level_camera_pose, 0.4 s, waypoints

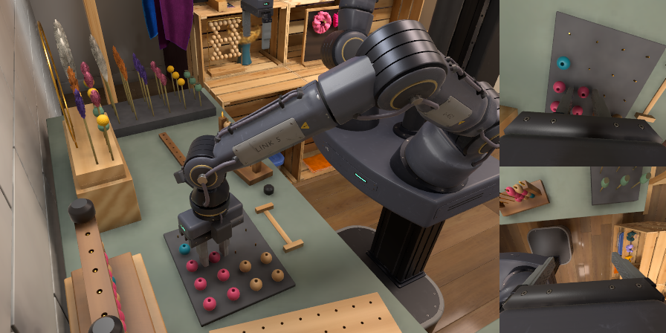R 20 360 1105, -1 100 0, -44 0 90, 110. L -66 582 491, 0 100 0, 81 0 59, 34. Base. Camera 612, 0 60 80, 100 -1 0
R505590526499600500456500590110 L483646373500600500581500559034 B500500500

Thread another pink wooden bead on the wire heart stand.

R505590526500600500456500590110 L483647373500600500581500558019
